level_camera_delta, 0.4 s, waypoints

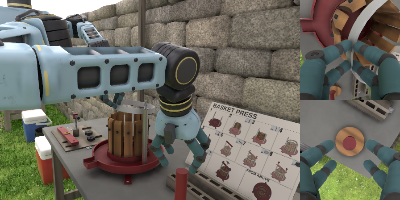R 73 230 450, 16 93 34, 91 0 -42, 45, tips 19 -31 131, 19 31 131, -19 30 131, -19 -31 132. L -140 222 882, 20 97 12, 79 -24 57, 0, tips 19 8 130, 19 -4 130, -19 -4 130, -19 7 131. Base. Camera 493, 1 22 98, 100 -3 0

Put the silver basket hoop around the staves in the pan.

R500500500500500500501t500500500i500500500m500500500r500500500 L482498488500500500500t500473482i500537471m500537470r500458462 B500500500
